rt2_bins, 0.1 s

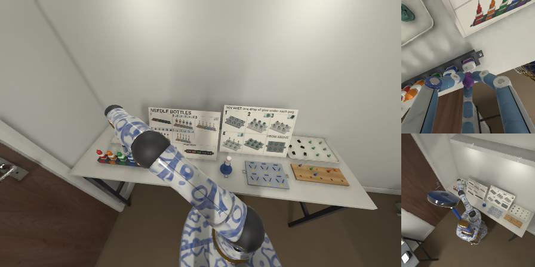R 509 388 912, -2 0 -100, -95 -30 2, 17, tips 0 -16 147, 15 7 146, -15 8 146. Base. Camera 18 135 1508, 67 -14 -73, -20 -98 0

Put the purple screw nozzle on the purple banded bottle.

0 128 127 123 128 128 128 252 128 128 128 128 128 128 128 128 128 128 128 128
